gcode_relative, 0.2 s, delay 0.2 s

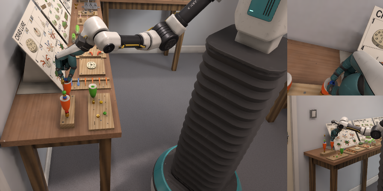R 563 -458 140, 21 15 -97, 57 -82 0, 1, tips 16 35 125, 16 59 126, 7 44 68, -10 41 61, -22 41 55. Base. Camera 949 247 691, -61 -49 -62, -69 72 10

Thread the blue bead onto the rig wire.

G91 G1 X0.0 Y0.0 Z0.0 A0.0 B0.0 C0.0 S18.4
M100 (thumb) -1.2 -21.1 3.1
M100 (index) -2.4 23.7 3.2
M100 (middle) 0.0 0.0 1.4
M100 (ring) 0.0 0.0 1.0
